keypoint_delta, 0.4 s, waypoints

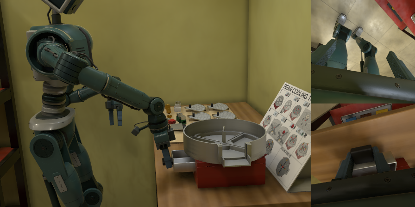R 20 493 1141, 21 98 0, -3 1 100, 40. L -227 512 1696, 1 97 -24, 45 -22 -86, 110. Base. Camera 549, -1 24 97, 100 5 0

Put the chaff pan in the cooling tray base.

R494511500568475505569475496 L500500500 B500500500
